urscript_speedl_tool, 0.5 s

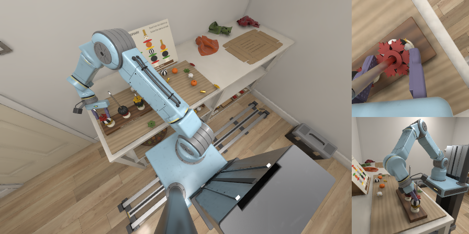R -427 572 298, 9 84 -53, -98 -1 -19, 47. Camera 701, 0 89 46, 100 0 0

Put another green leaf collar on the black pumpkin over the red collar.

speedl(in_tool([0.000, 0.002, 0.001, 0.00, 0.00, 0.00]), a=5)
rq_move(42)
